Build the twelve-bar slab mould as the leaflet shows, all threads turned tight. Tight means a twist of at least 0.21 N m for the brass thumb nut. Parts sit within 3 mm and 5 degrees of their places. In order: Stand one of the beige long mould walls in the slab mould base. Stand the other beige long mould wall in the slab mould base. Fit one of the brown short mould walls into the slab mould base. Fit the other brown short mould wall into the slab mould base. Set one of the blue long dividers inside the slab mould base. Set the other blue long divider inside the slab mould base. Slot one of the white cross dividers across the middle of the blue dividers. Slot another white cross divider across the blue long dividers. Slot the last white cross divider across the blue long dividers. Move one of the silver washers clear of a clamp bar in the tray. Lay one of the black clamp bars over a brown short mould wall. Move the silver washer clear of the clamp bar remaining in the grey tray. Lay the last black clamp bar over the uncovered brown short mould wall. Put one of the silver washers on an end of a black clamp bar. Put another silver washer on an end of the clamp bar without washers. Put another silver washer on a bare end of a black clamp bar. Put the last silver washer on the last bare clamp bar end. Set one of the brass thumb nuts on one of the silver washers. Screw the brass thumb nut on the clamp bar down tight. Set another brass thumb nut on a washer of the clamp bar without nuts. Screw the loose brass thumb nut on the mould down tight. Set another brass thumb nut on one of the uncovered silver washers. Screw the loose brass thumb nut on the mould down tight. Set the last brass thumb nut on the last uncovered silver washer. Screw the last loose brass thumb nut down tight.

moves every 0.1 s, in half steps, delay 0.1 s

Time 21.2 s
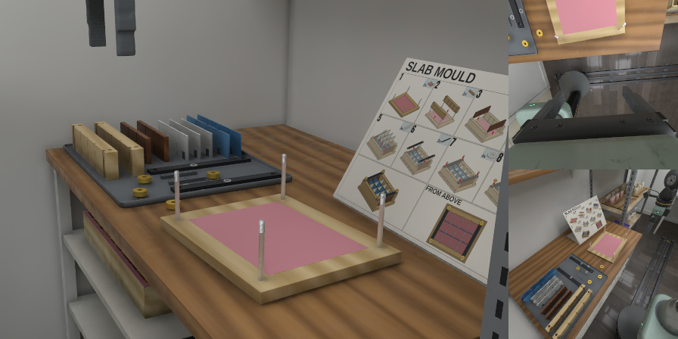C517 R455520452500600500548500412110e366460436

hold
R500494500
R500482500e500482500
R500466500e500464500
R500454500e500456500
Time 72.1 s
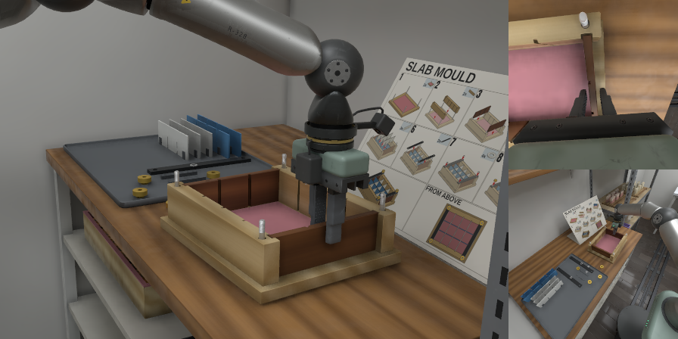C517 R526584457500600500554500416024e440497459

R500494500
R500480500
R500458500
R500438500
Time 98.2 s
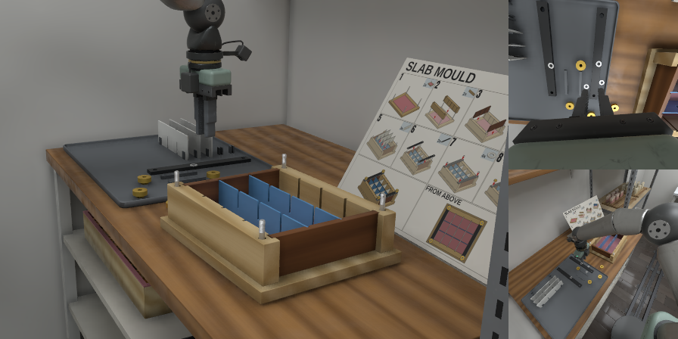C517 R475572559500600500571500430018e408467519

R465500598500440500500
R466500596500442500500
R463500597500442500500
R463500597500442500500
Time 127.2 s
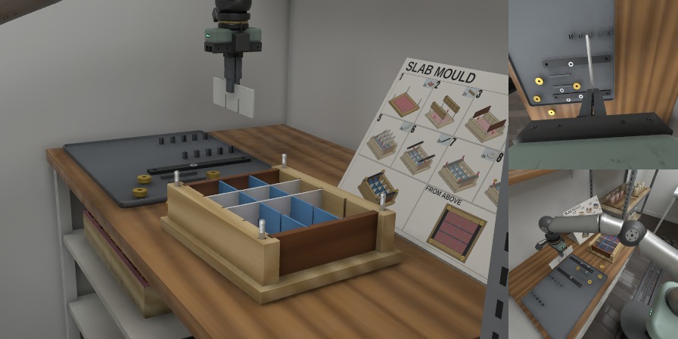C517 R492555578500600500588500548002e437492505

B500449500
B500458499
B500467499
B500477500
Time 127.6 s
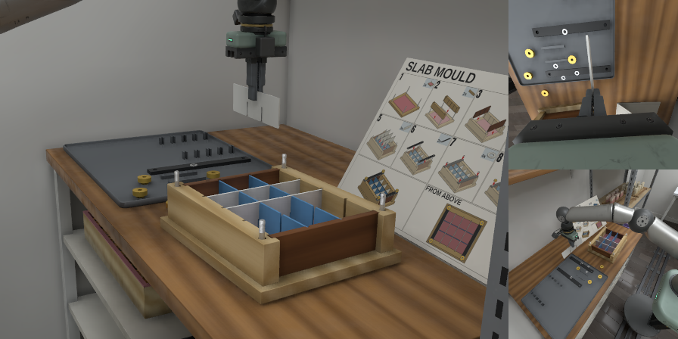C517 R503555559500600500588500548002e447492488

B500488500
hold
hold
hold
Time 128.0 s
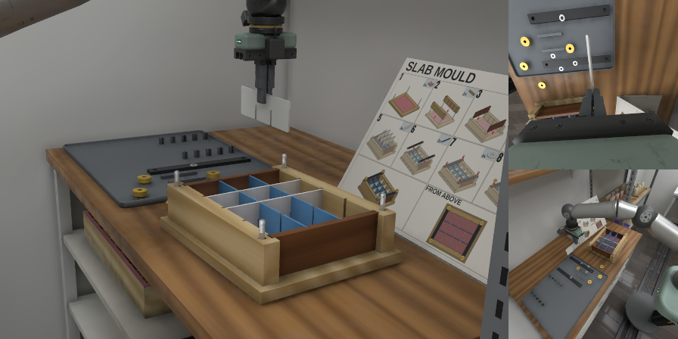C517 R505555555500600500588500548002e449492485

hold
hold
hold
R502500484500508500500
R504500461500520500500
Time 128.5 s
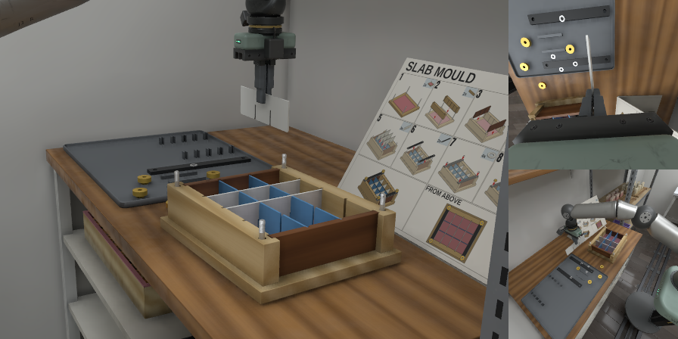C517 R505555555500600500588500547002e449491484

R509498433500534500500
R513498409500546500500
R514498396500554500500
R513500394500556500500
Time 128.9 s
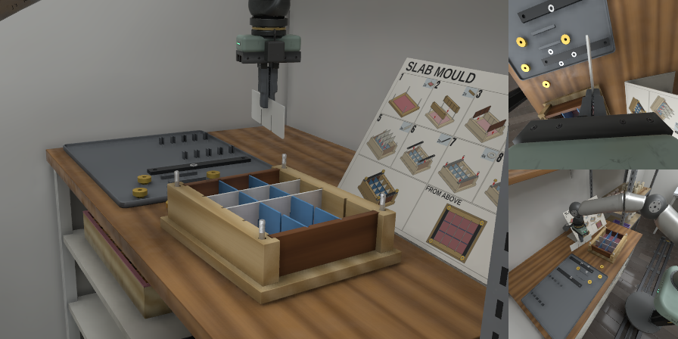C517 R508555538500600500598500520002e449478469

R513500394500556500500
R513498392499554502500
R513498392499554502500
R515500394500554500500
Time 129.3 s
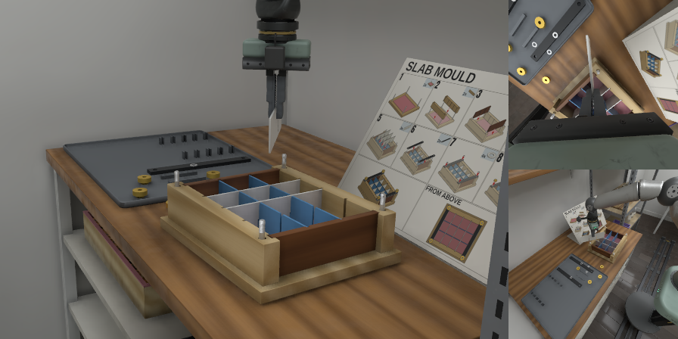C517 R511555514500600500597500477002e446467455

R513500392500554500500
R513500392500556500500e487474450
R514504396500554500500
R514510401500552500500
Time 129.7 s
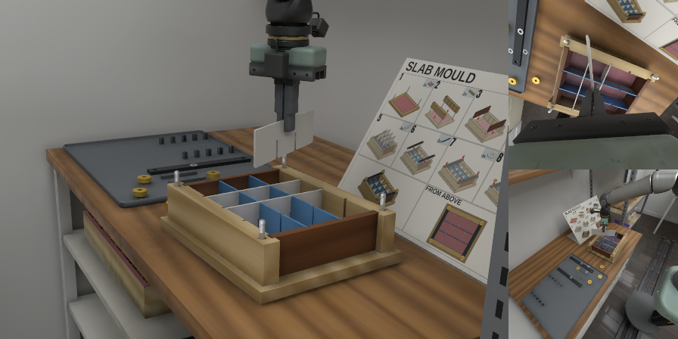C517 R514555490500600500579500438002e443461444

R512518413499544502500
R510526429497536501500
R506534457498522499500
R502538484500508500500
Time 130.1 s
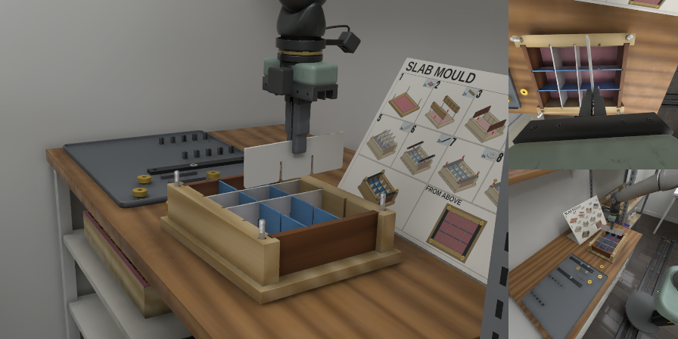C517 R516560472500600500555500417002e443461440

R500532496500502500500
R500520500
R499508502
hold
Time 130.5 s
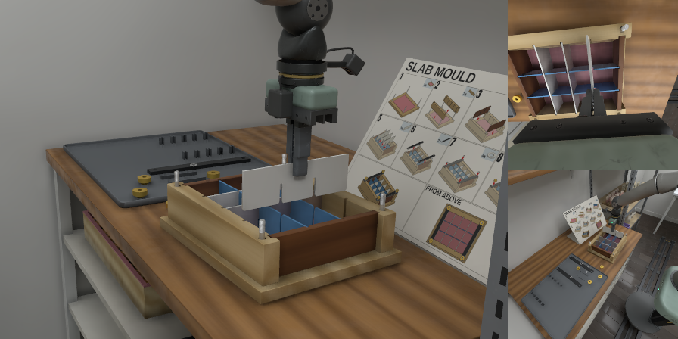C517 R516566471500600500554500416002e445462440

hold
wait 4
R499500502
hold
hold
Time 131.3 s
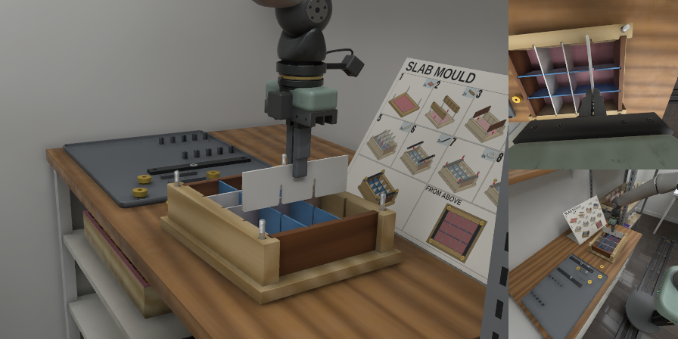C517 R516566472500600500554500416002e445462440

hold
R503506499
R503512497
R503516497
R501514498
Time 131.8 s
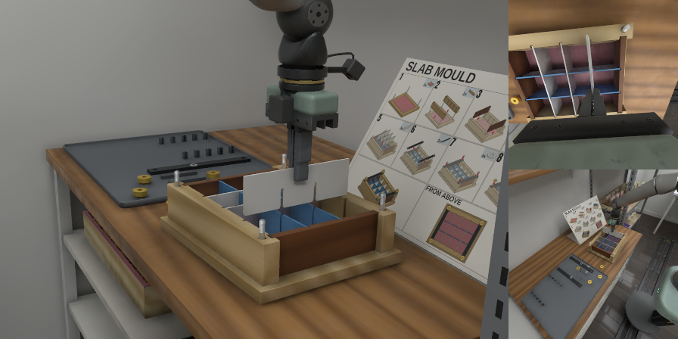C517 R517568471500600500554500416002e446464440

R500516500
R500522500
R500536500
R500546500
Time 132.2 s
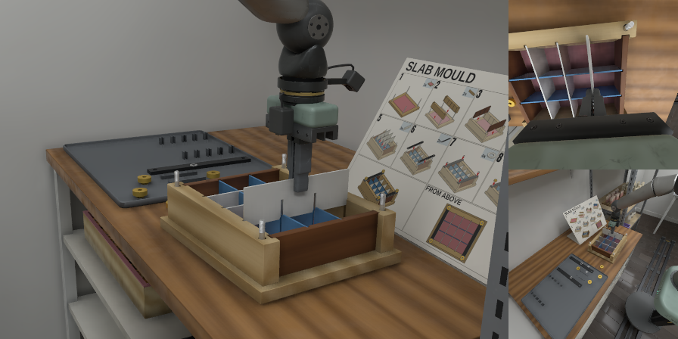C517 R517574471500600500554500416002e448466440

R500548500
R500542500
R500530500
R500518500
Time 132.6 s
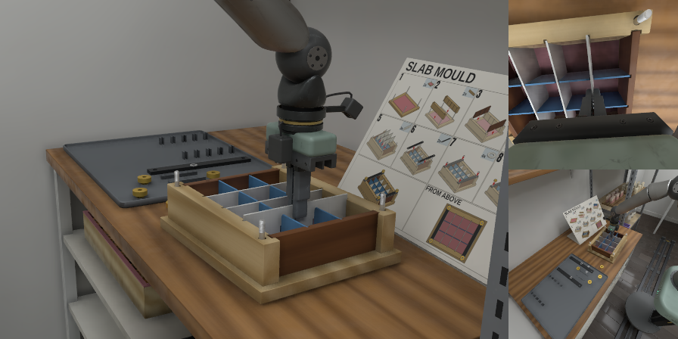C517 R517583471500600500554500416002e451470441

hold
hold
hold
R500500500500500500513
hold
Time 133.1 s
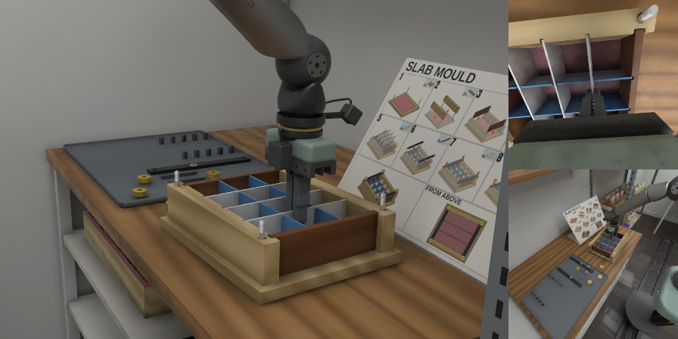C517 R517584471500600500554500416002e451470441

hold
hold
R500492500
R500478500
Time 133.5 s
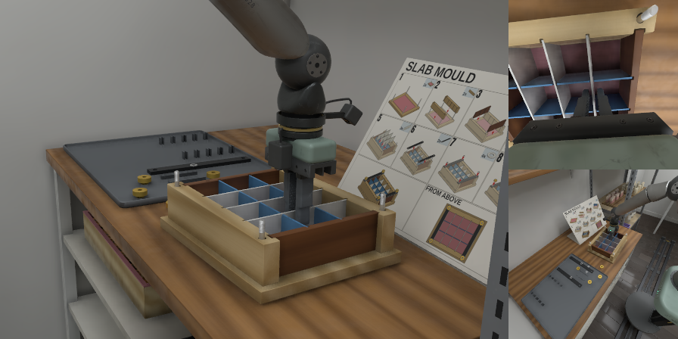C517 R517584471500600500554500416015e451470441

R498456506
R494434515
R486430536500498500509e474470505
R478442562500496500500
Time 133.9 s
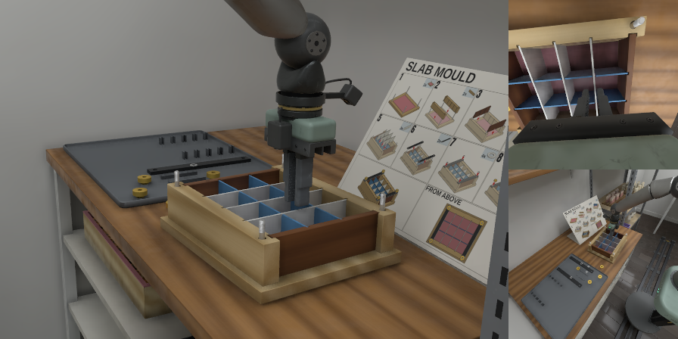C517 R516573474500600500554500416015e446464442

R473462582500494500500
R469480593500492500500
R470492596500494500500
R469498597500494500500
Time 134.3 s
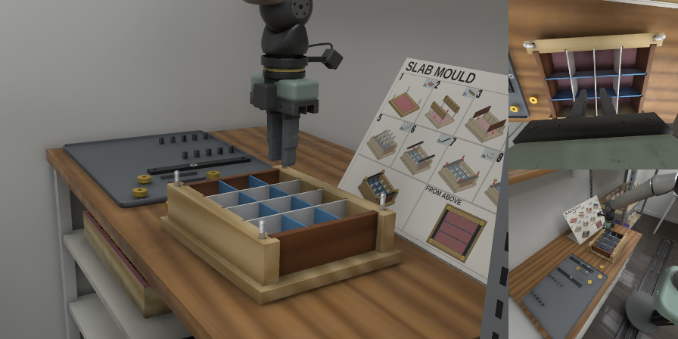C517 R510565492500600500558500419024e443462451

R467500599500492500500
R467500597500494500500
R467500597500494500500
R467500597500494500500
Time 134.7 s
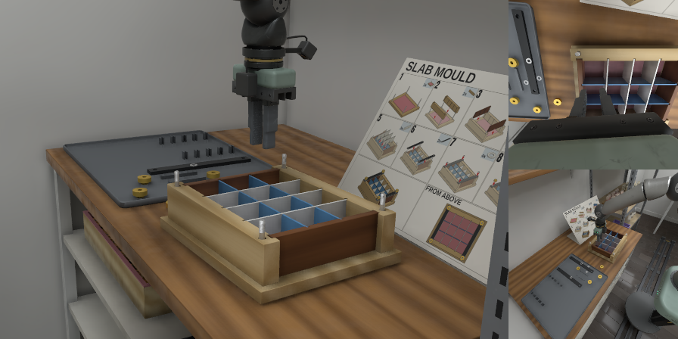C517 R502565514500600500562499421024e442465462

R466502596502494501500
R467504597502492501500
R468508595500492500500e502534552
R469520593500494500500
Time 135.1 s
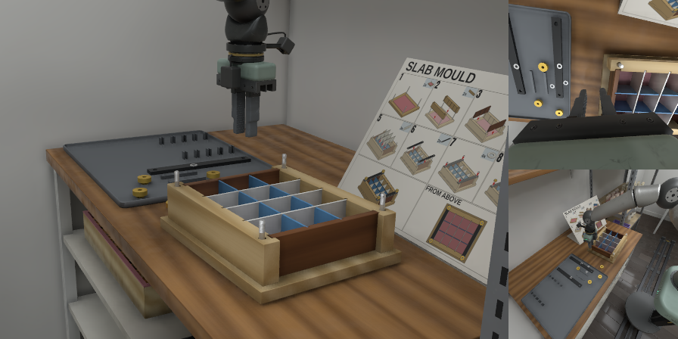C517 R495566536500600500566500425024e441471474

R473538582500496500500
R479552567500496500500
R484562547501496498500
R490564531
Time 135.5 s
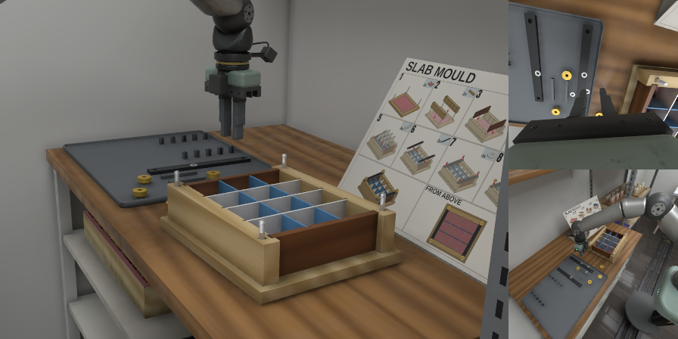C517 R489575552500600499569500427024e442481485

R493558519502498501500
R496550509
R499536502
R500522500
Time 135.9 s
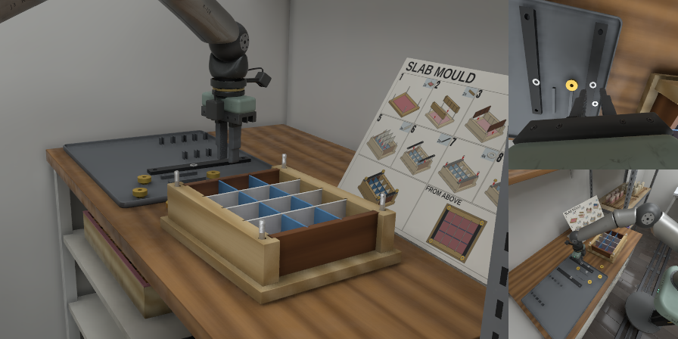C517 R488587556500600500570500428024e443488489

R500512500
hold
hold
hold
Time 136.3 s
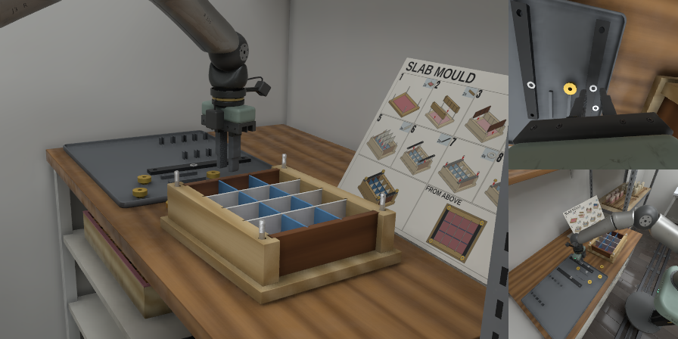C517 R488589556500600500570500428024e444489489

R500512500
R500522500
R500524500
R500518500
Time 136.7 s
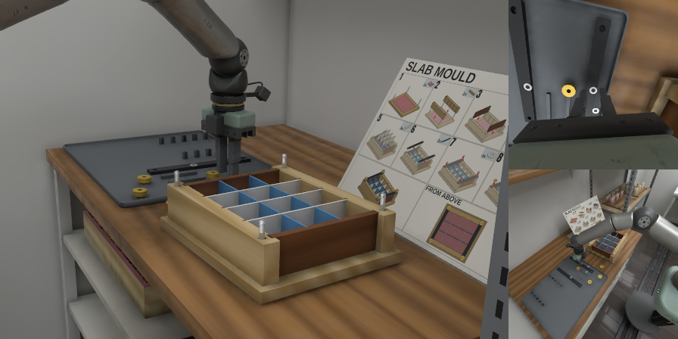C517 R488593556500600500570500428024e444491490

R498516499
R500512500
R500506500
hold
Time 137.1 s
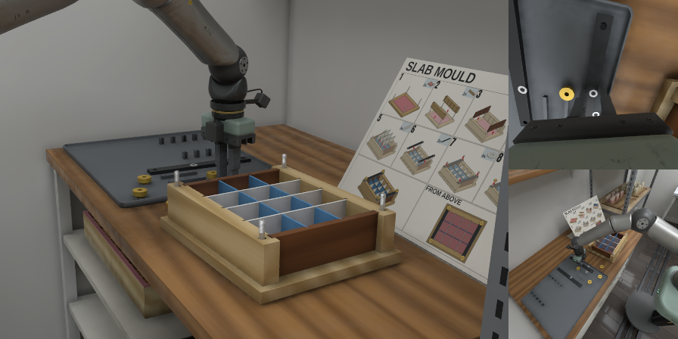C517 R488596556500600500570500428024e444492490

R500500500500500500493
hold
R500500500500500500493
hold
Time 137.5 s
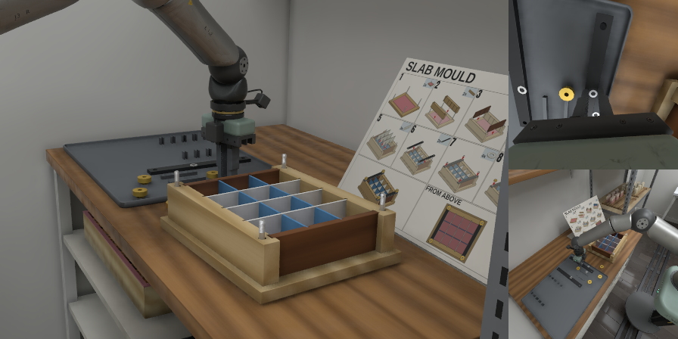C517 R488596556500600500570500428015e444492490

R500500500500500500494
hold
R500500500500500500494
R500500500500500500504
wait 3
R501486503
R502474511
R508476541
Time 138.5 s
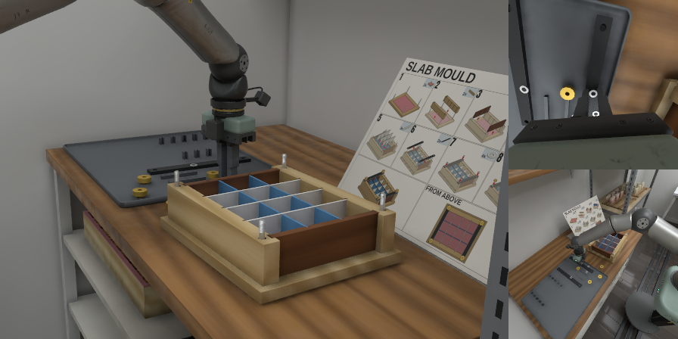C517 R488593557500600500569500428015e444491490

R515488568
R515502572
R512512558
R507524533
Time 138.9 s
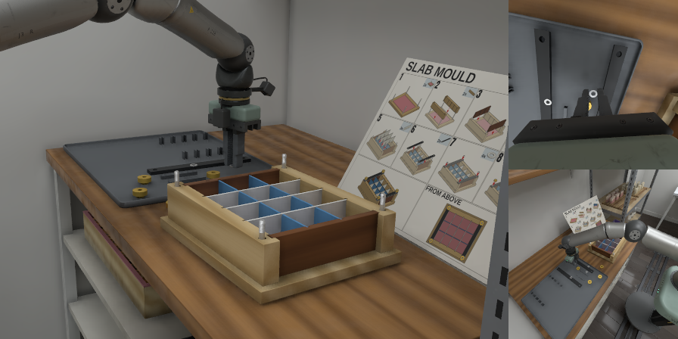C517 R490592570499600500570500428015e442502498

R504528512
R501522503
R500514500
R500508500
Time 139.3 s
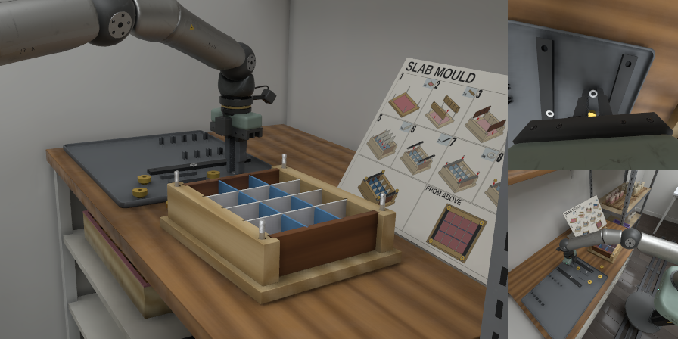C517 R491597573500600500570500428015e441511502

hold
hold
hold
R500500500500500500510
hold
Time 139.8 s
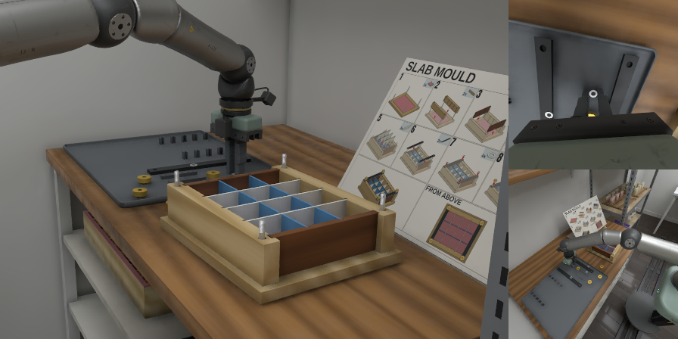C517 R491597573500600500570500428022e441512502

hold
hold
R501494498
R501482498
R498470489500506500509
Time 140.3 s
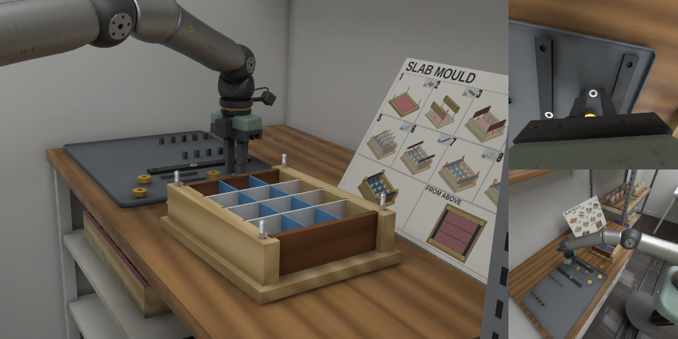C517 R491596573500600500570500428025e441511502

R492462469500516500500
R490464453500522500500
R488478448500526500500
R488492453500524500500
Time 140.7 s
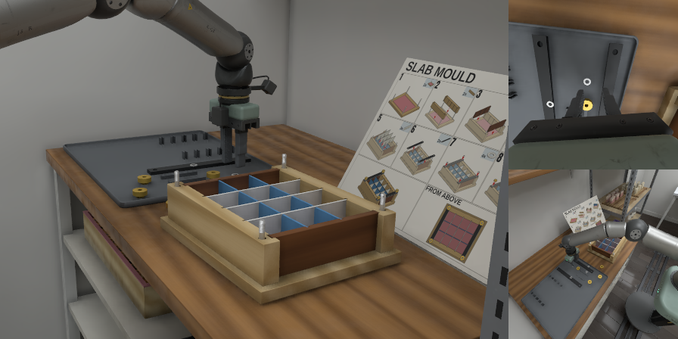C517 R490589565500600500560500420034e442495495

R492500460500518500500e506464474
R495504473500512500500
R498508489500506500500
R499506497
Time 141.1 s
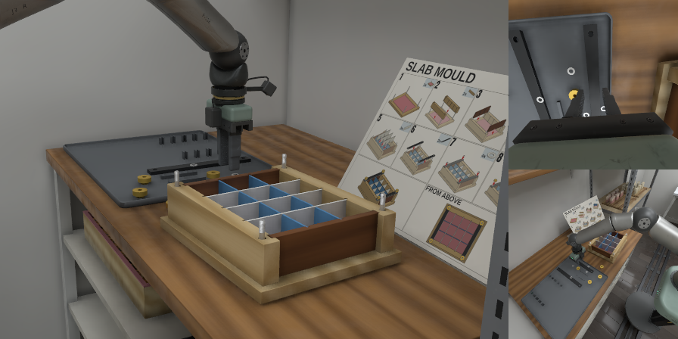C517 R488589558500600500550500413034e442489491

R498506499499502502500
hold
hold
hold
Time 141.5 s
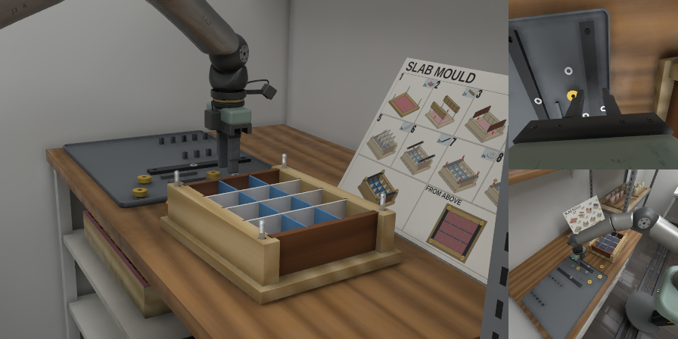C517 R488590557500600500548500412034e443490491

R500510500
R500520500
R500526500
R500526500
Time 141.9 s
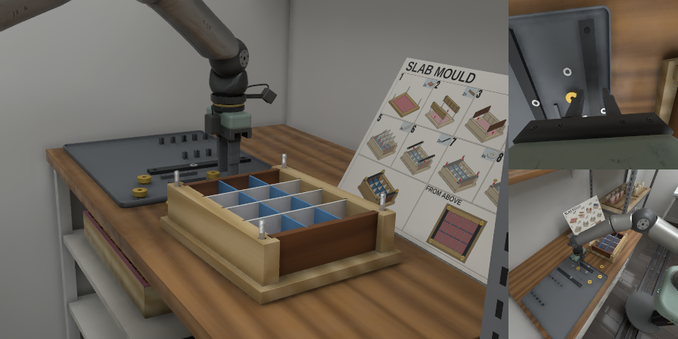C517 R488594557500600500548500412034e443492492

R500522500
R502514501
hold
R500502500
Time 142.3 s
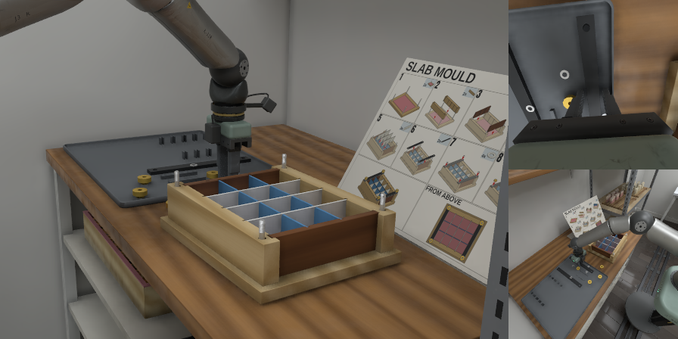C517 R488597557500600500548500412034e444494492

R500502500501500498466
hold
hold
hold
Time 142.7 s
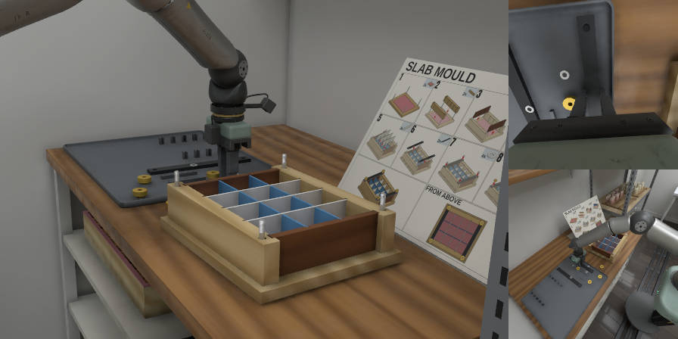C517 R488597558500600500548500412023e443494492

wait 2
R500482500
R500462500
R500436500
R501416498
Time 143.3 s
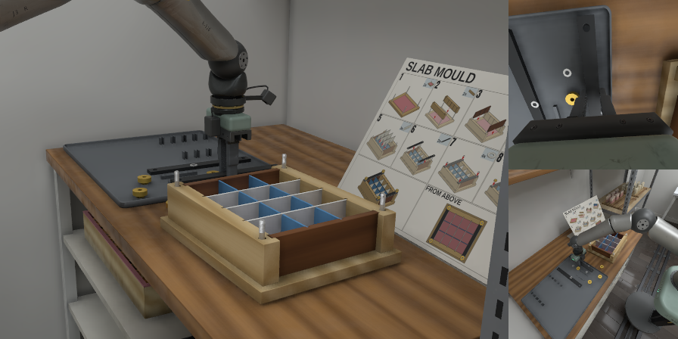C517 R488589558501600501548500412023e442489491

R502406494
R503408486
R513424460499498502500
R525442435
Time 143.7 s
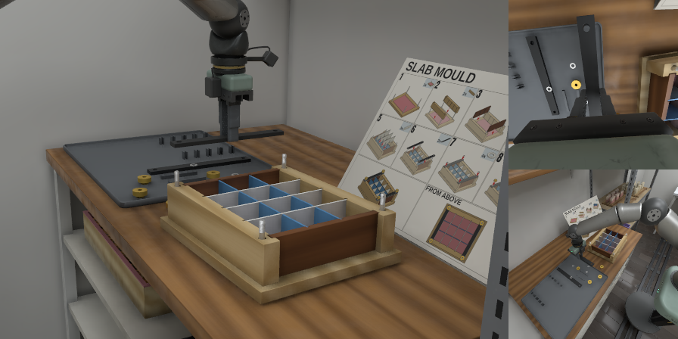C517 R489570553500600500549500413023e439478485

R533464414500498500500
R534480404e510462435
R536492400e513470437
R538498401500498500500
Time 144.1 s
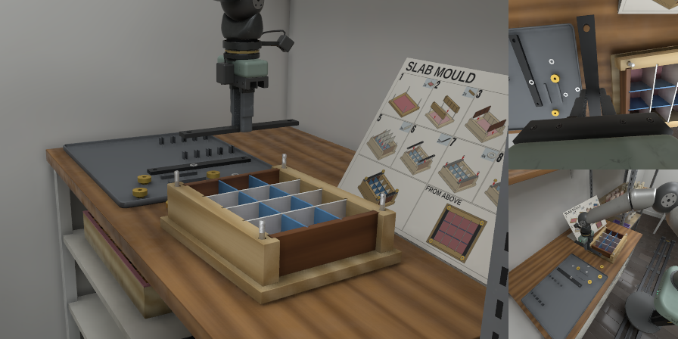C517 R497565533500600501550500413023e441469471

R538500401
R536500400498498499500
R538500401
R536500400499498502500
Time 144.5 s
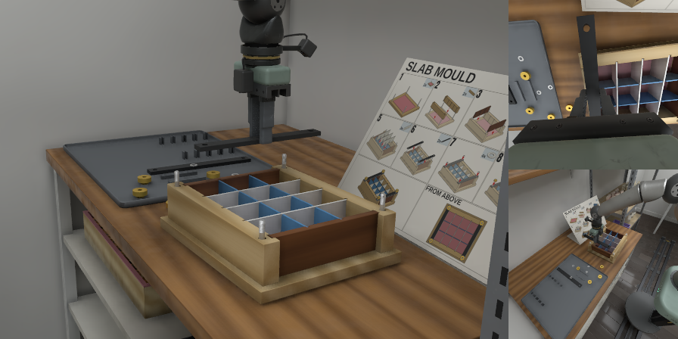C517 R505565511501600500551500414023e443465459

R538498399500498500500
R538498401
R535500402500498500500
R536502400
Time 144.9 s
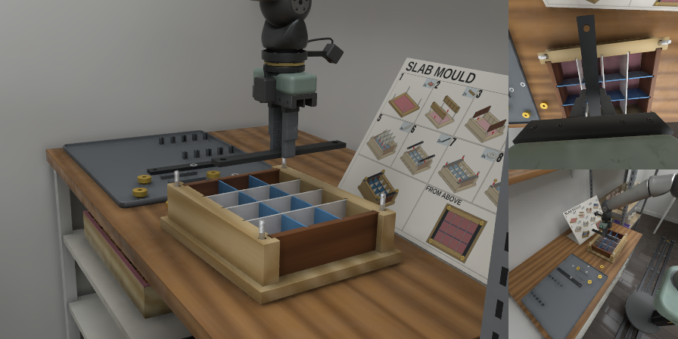C517 R514565488501600500552500415023e444463448

R536502400e512504447
R534502406498498499500e511508449
R531504418e509510459
R526508431e510510468
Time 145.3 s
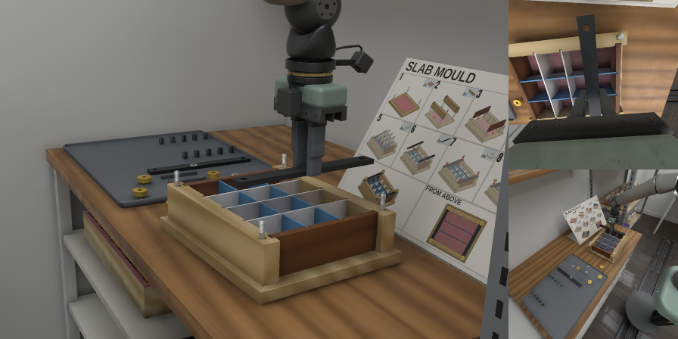C517 R521565470501600500553500415023e446464439

R521512446e509510476
R516516459500498500500e509512482
R509516476e508510490
R504512489
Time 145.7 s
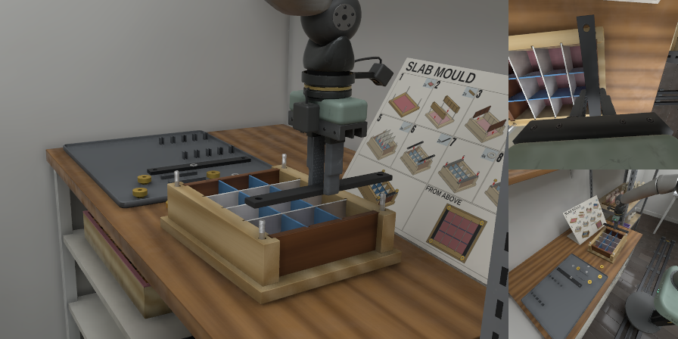C517 R525568459501600500554500416023e449467433

R501506498
hold
hold
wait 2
R503506499
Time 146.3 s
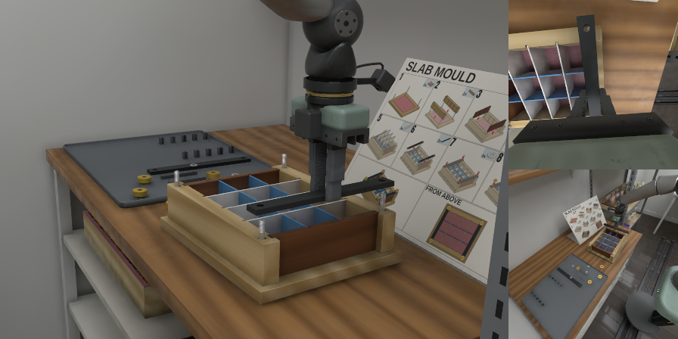C517 R525569458501600500554499416023e449467433

R505514498
R505516498
R503512499
R500510500
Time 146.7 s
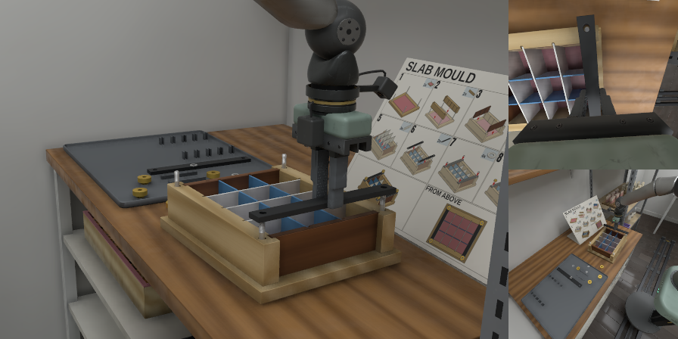C517 R526572457501600500554500416023e451469433

R500514500
R500520500
R500524500
R500522500
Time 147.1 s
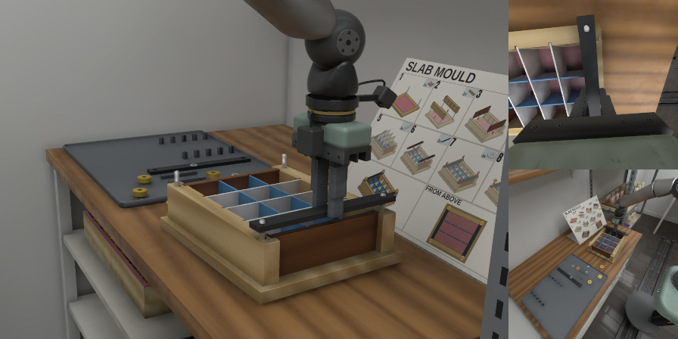C517 R526577457501600500554500416023e452471433

R500514500
R500506500
hold
hold
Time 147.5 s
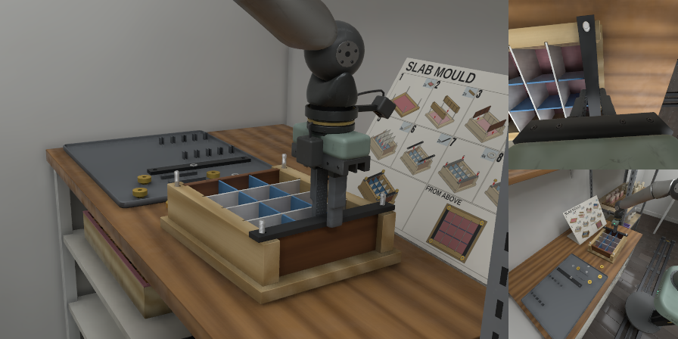C517 R526579458501600500554500416023e453472433

R500500500500500500513
hold
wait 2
R500498500
R500484500
